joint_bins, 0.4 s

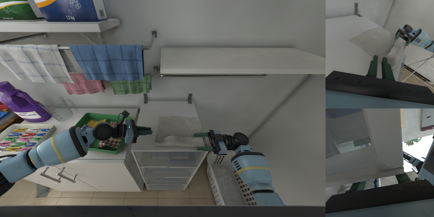R joints 30 20 -1 80 110 -92 -88, 443 -177 898, 0 100 0, -100 0 0, 65. L joints 65 49 -69 107 97 -26 148, 482 70 933, 30 -86 -42, -92 -37 12, 13. Torso joints 472. Base. Head 0 43. Camera 152 0 1398, 73 0 -68, 0 -100 0

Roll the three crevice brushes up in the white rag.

128 128 128 126 128 128 126 150 128 128 128 128 128 128 128 29 128 128 128 128 128 128
